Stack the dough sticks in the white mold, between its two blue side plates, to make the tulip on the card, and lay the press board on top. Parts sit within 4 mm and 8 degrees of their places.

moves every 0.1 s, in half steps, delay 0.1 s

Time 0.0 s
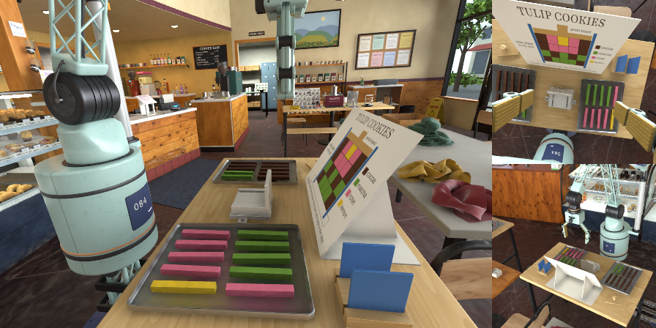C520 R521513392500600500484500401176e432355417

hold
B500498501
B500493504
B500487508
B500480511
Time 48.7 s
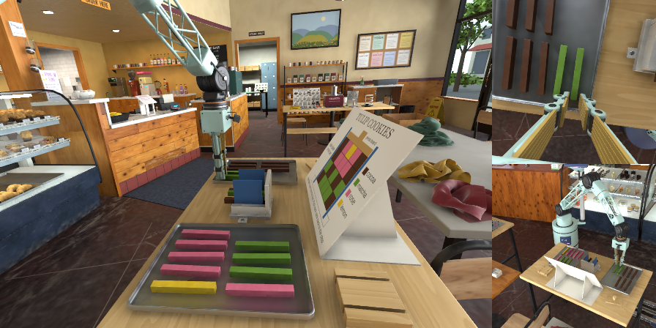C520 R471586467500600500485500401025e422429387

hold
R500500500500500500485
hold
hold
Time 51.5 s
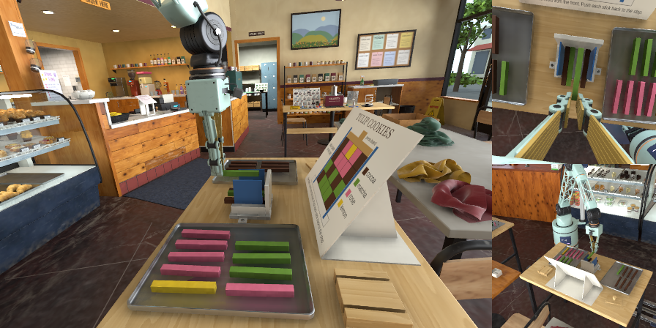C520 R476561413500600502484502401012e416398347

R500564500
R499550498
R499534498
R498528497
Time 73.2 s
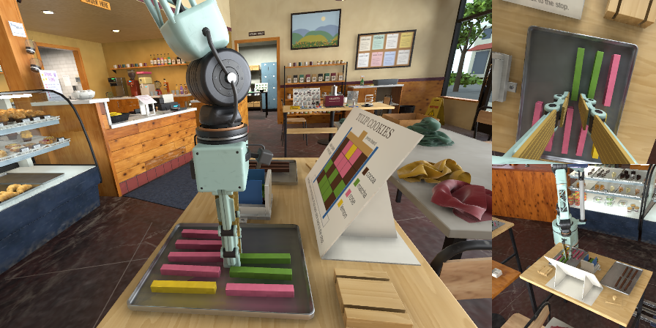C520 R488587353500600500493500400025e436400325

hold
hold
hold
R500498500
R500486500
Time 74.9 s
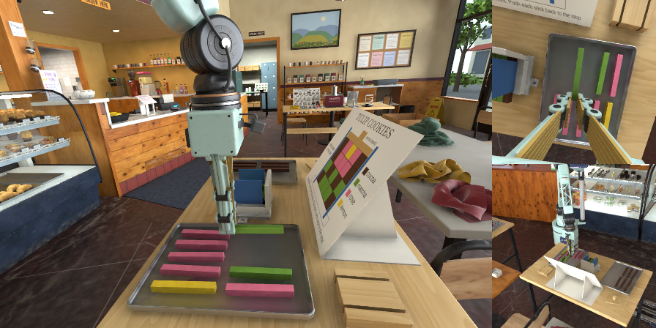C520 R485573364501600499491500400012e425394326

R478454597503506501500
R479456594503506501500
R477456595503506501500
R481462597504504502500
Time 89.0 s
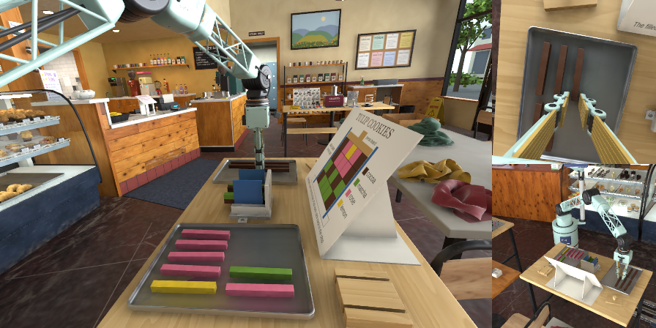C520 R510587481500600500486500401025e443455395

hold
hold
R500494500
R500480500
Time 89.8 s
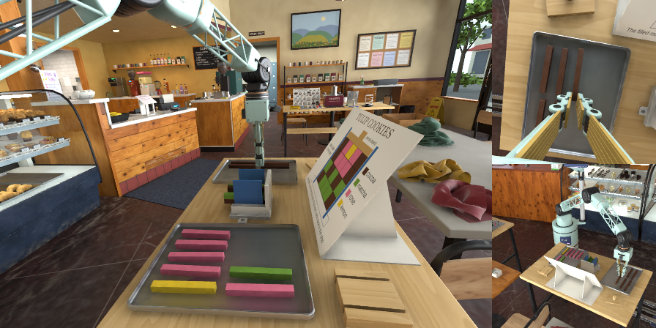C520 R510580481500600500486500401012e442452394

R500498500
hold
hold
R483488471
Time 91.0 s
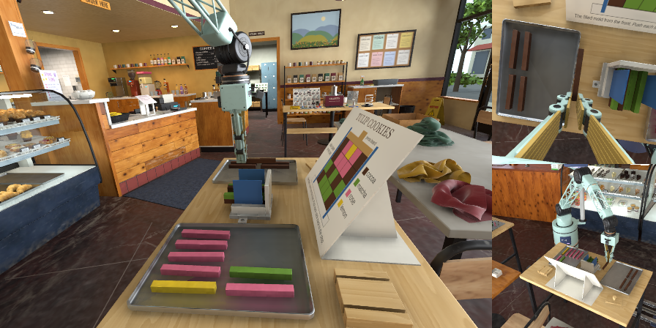C520 R491564448502600502485502401012e428419371

R449460407496502505500
R453472402
R456482398
R463498403
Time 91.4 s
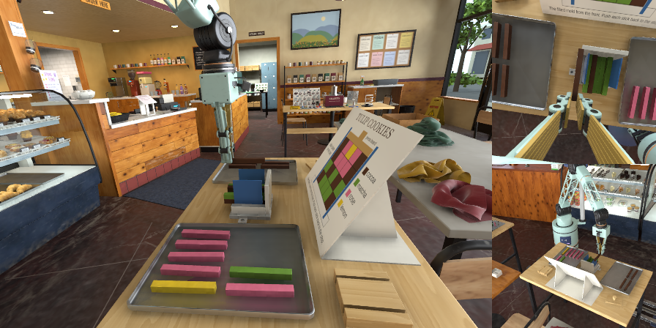C520 R481557427501600502484502401012e419404355

R472512414
R484542446
R494562478
R501566497
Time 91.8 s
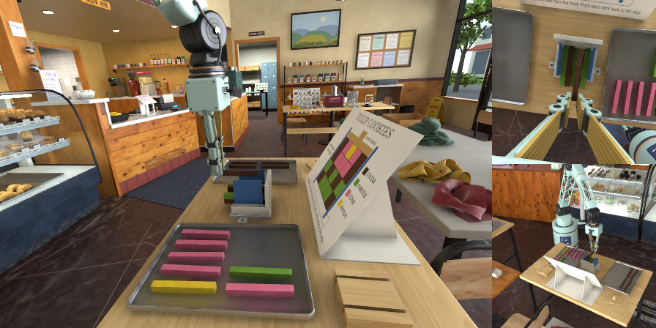C520 R476561412501600502484502401012e416398346

R500552500
R499536498499500498500
R500528496
R499518494
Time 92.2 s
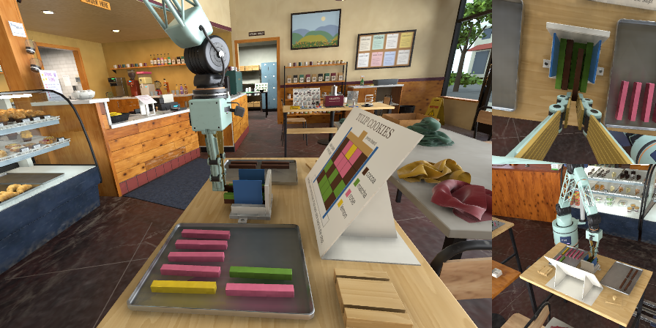C520 R476573412500600500484500401012e421403352

R499516494
R498510497
R500506500
R500504500
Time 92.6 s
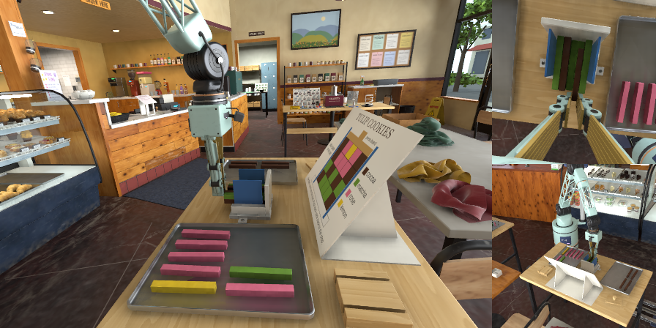C520 R475576411500600500484500401012e422404353

R500502500500500500509
hold
hold
hold
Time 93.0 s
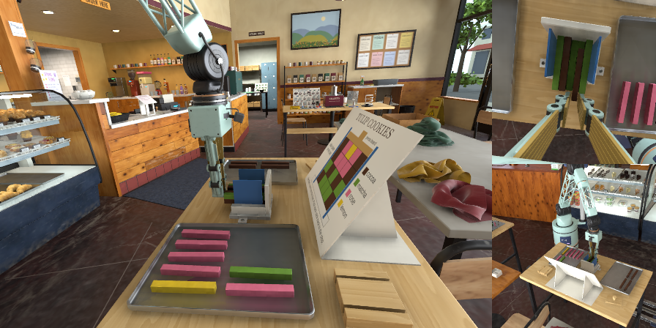C520 R475577411500600500484500401021e422404353

R496500500
R477500504
R461500505
R467498492
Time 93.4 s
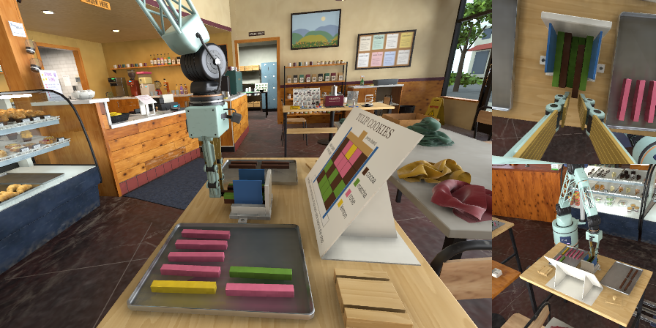C520 R474577411500600500484500401021e421404353

R488498479
R517500481
R535500488
R534500494
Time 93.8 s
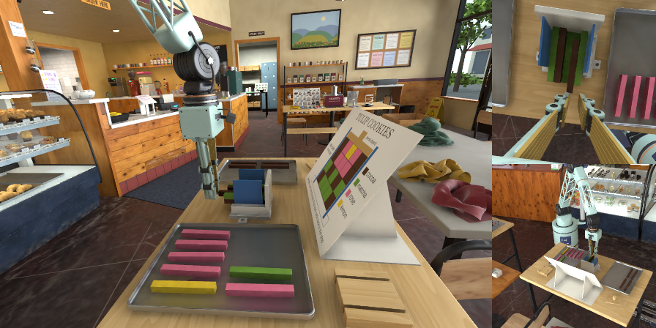C520 R471576408501600500484501401021e419402351

R521500497
R511500498
hold
hold
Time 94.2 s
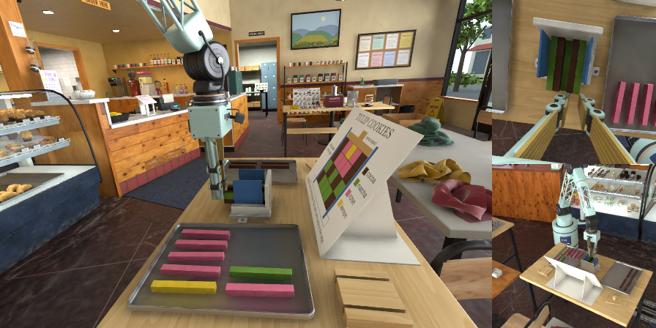C520 R476576408500600500484500401021e422403351

hold
R494498501
R487498498500500500504
R481498472
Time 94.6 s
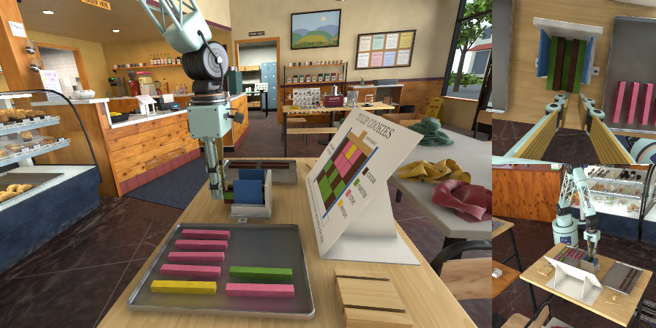C520 R475576408500600500484500401021e422403351

R479500438500498500500
R484500411
R493502402
R506502396498498501500
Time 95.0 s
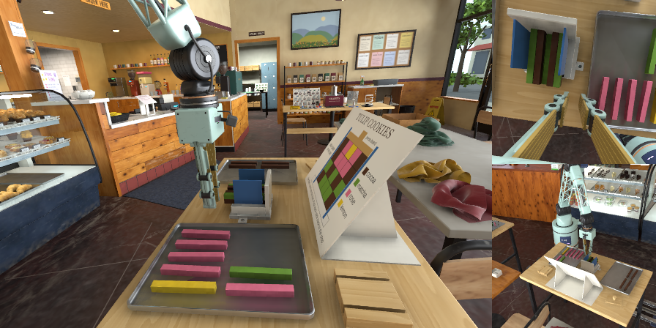C520 R472576393501600501485501401025e420399344

R517500396
R531502400
R539502405496498500500
R542502403496498500500
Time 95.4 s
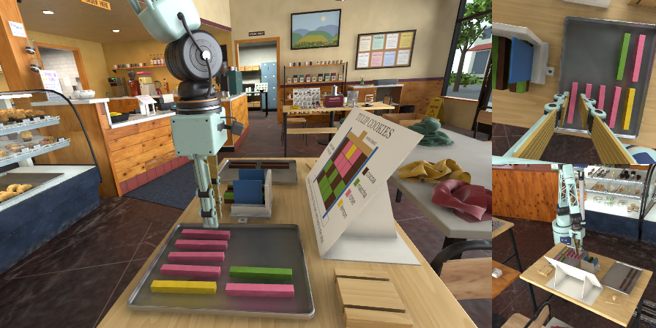C520 R475577374500600502487502401025e422395332

R541502405496498500500
R537508410
R529514420
R519514438
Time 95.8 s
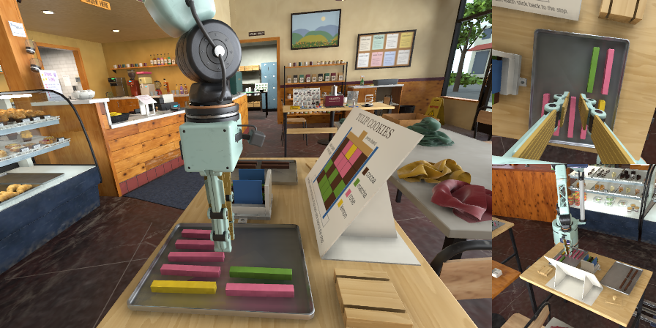C520 R485578352499600502488502401025e428394321

R511512456
R505508476
hold
hold
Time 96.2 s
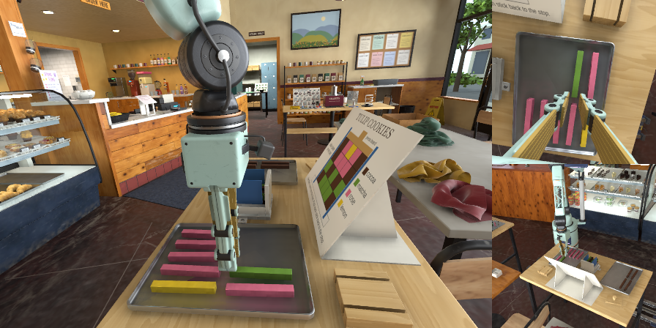C520 R487580344500600501488501401025e431395317

hold
R503516501
R503528501
R502532499
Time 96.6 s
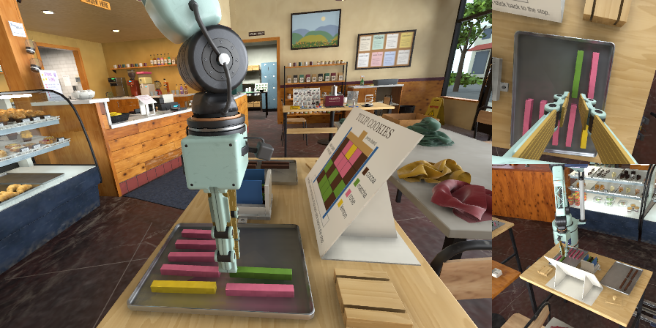C520 R487582344500600500488500401025e432395318

R497522499
R500514500
R500506500
hold
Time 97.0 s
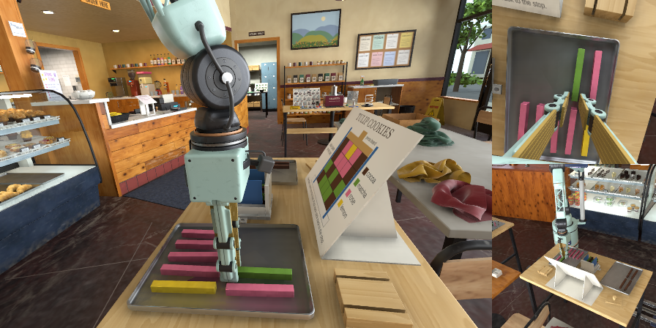C520 R487587344500600500488500401025e436398320

R500500500500500500485
hold
hold
hold
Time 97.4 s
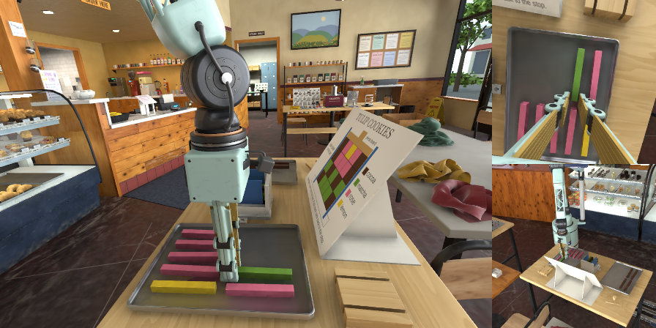C520 R487587344500600500488500401018e436398320

hold
hold
R500498500
R500486500
R500472500
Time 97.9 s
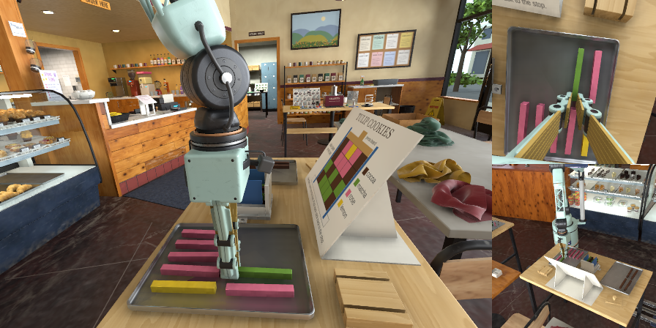C520 R487587344500600500488500401012e436398320

R500464500
R500464500
R500476500
hold
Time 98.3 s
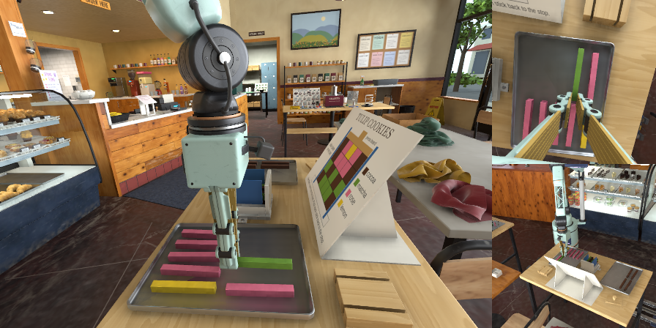C520 R487581344500600500488500401012e431395318

R502502499500500500500
R500500500
R499498505
R493488532
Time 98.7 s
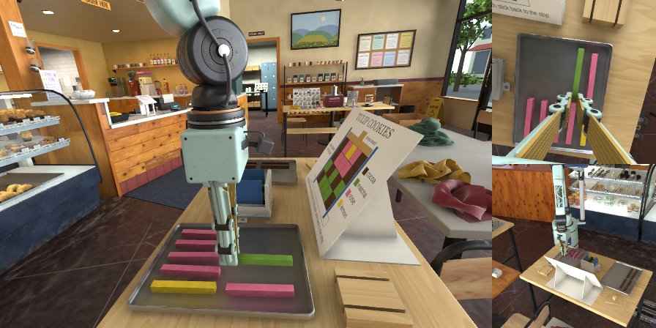C520 R487578344500600500488500401012e430394317

R487476561
R485466584500502500500
R484462594
R482460599
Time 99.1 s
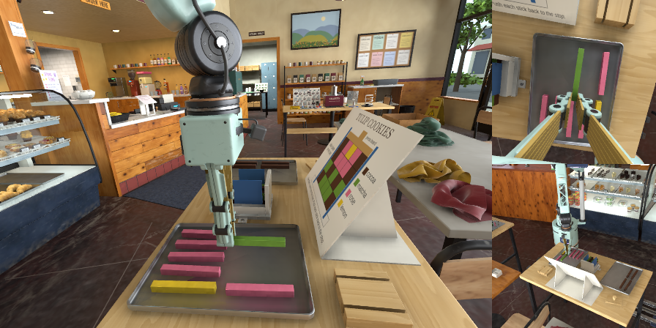C520 R485574355500600499487500401012e425393322

R480460600503502501500
R481462597
R481462597
R482462599504502502500
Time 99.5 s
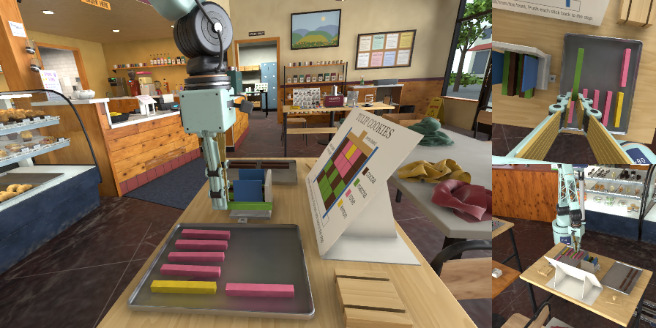C520 R481566374501600499486499401012e418392330

R482464599
R486472601
R491484603503500501500
R497502597
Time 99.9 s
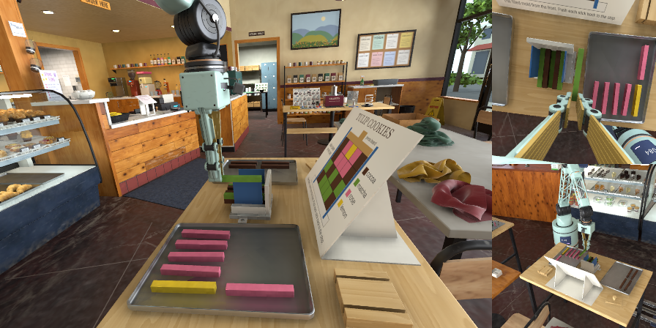C520 R477557398501600499485499401012e414393338

R500520582
R504546549
R501562518
R501560502
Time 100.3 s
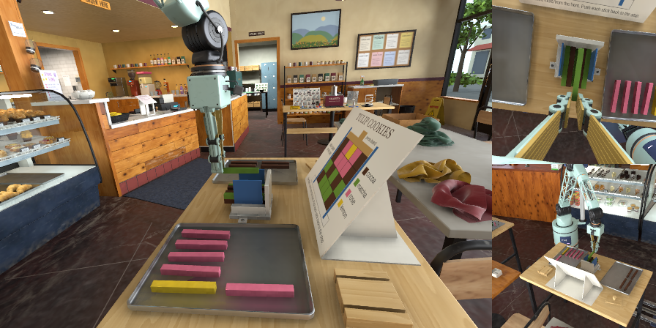C520 R476561415500600498485498401012e417400350

R502548499
R501530497
R499516498
R500510500
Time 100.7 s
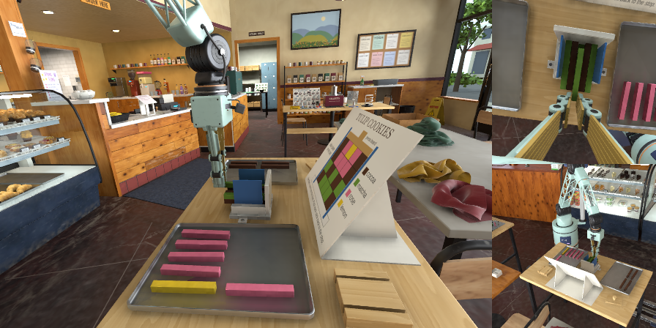C520 R476572415500600499485499401012e421403353

R500514500
R500518500
R500518500
R500512500
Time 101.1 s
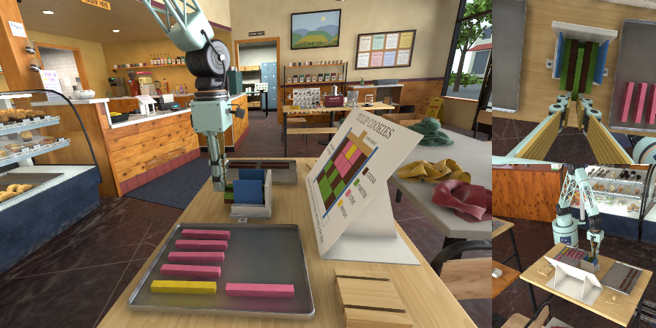C520 R476575415500600500485500401012e422405355

R500506500
hold
R500502500
hold
hold
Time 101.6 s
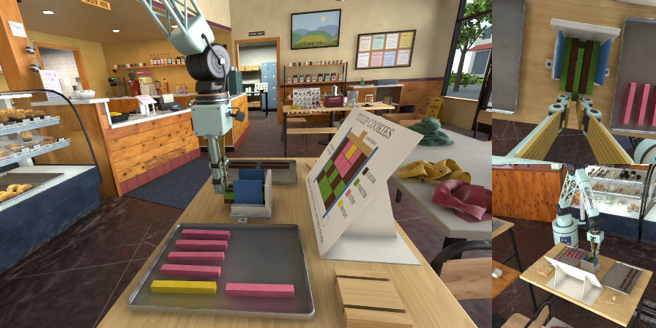C520 R476577415500600500485500401012e422405355

R500502500500500500509
hold
hold
hold
hold
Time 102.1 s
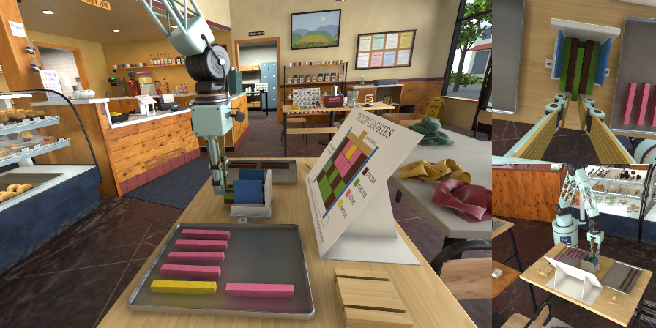C520 R476577415501600500485500401021e422405355

hold
R487500501
R465500504
R463498513
R484496524
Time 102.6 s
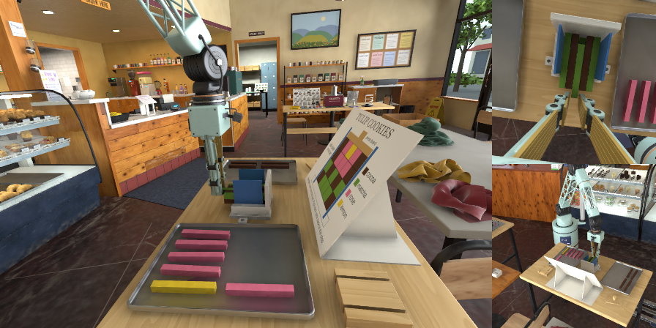C520 R473577415500600500485500401021e421405356

R510498520
R532500507
R539500495
R527502495
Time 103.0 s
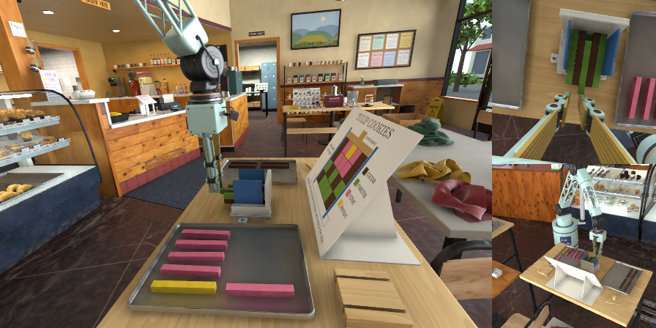C520 R474576419501600500485500401021e421406357

R514500496
hold
hold
hold
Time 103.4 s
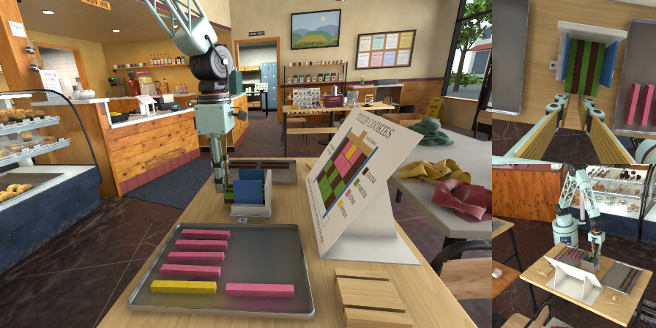C520 R477576418500600500485500401021e423407357

R495498503
R491498508500500500504
R490498534
R497500565
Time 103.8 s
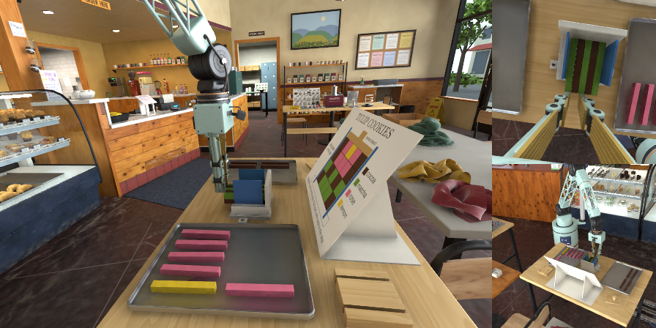C520 R477576418500600500485500401021e423406357

R502502590
R504502600500502500500
R502504606
R502504606
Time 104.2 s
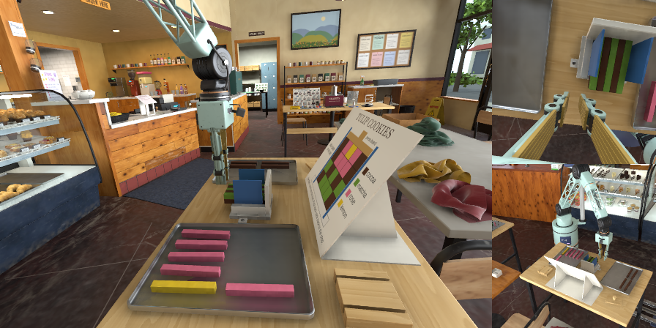C520 R476576436500600499484499401025e423413367

R502502606
R502502606
R501504604
R504504605
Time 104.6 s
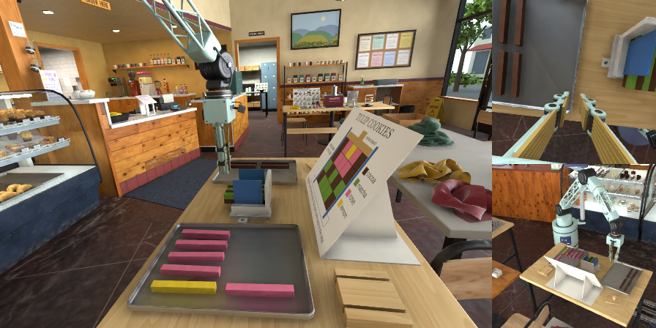C520 R476576459499600498484498401025e423423380

R504504605
R502504606
R502510597
R502514585
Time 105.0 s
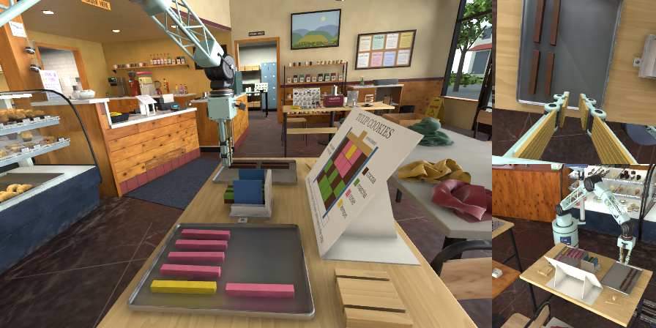C520 R477577481499600498484498401025e424437393

R504516565
R503514547
R500508523
R500504507
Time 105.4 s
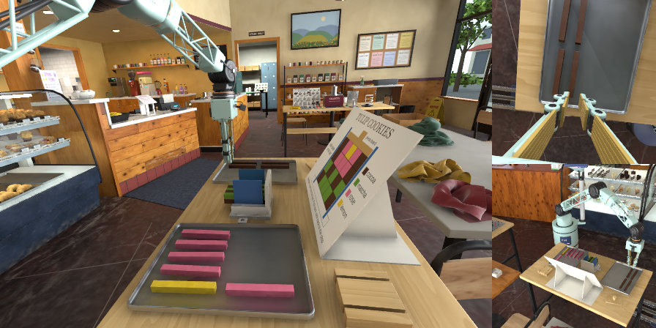C520 R477580496499600498484498401025e424449403

hold
hold
R502514499502502499500
R501528502
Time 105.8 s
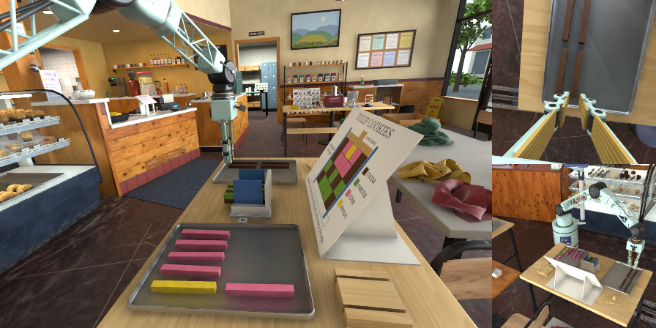C520 R477580497500600500484500401025e424448403

R502532503
R501522502
R500512500
hold
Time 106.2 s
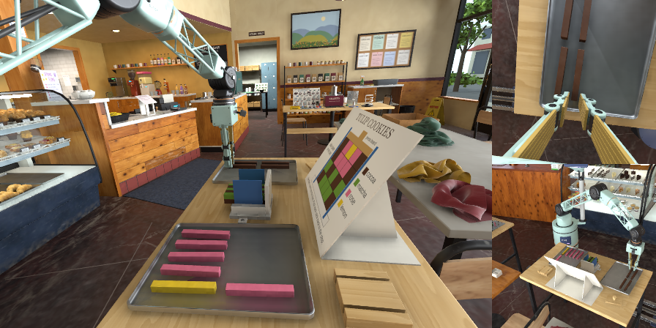C520 R477586497500600500483500401025e425451404

R500502500
R500500500500500500485
hold
hold
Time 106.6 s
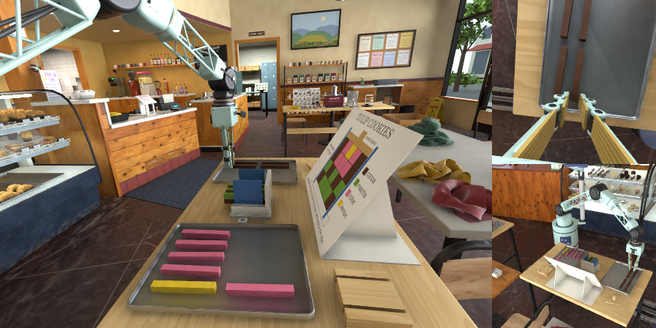C520 R477587497500600500483500401025e425451404

hold
hold
hold
R500498500
R500486500
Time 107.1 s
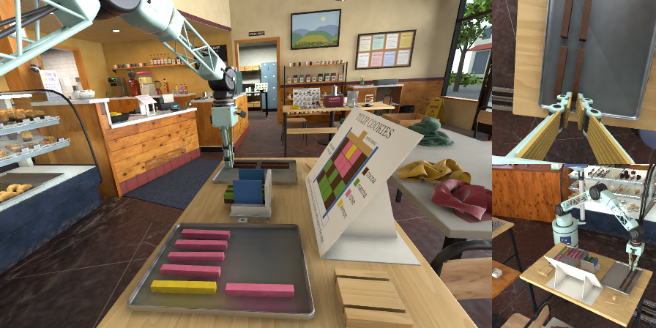C520 R477587497500600500483500401012e425451404

R500474500
R500462500
R500462500
R500474500
